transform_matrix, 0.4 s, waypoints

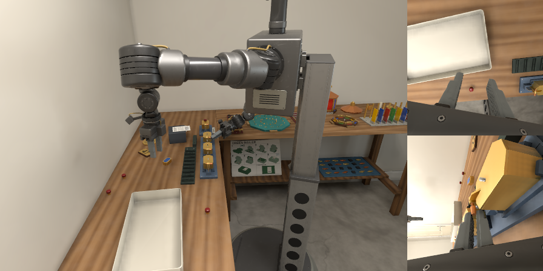R 403 -249 64, 56 79 -24, 18 -40 -90, 7. L 440 341 283, 0 0 -100, 0 -100 0, 40. Base. Camera -39 1091 762, 32 -84 -43, -94 -33 -4
right matrix: 0.809 0.178 0.560 0.403 -0.460 -0.400 0.792 -0.249 0.365 -0.899 -0.242 0.064; gripper: 0.007
left matrix: 1.000 0.000 0.002 0.440 0.000 -1.000 -0.005 0.341 0.002 0.005 -1.000 0.283; gripper: 0.040
base: 0.000 0.000 0.000

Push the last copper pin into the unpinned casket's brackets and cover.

right matrix: 0.797 0.210 0.566 0.407 -0.463 -0.390 0.796 -0.247 0.388 -0.897 -0.213 0.064; gripper: 0.000
left matrix: 1.000 0.000 0.002 0.440 0.000 -1.000 -0.004 0.341 0.002 0.004 -1.000 0.283
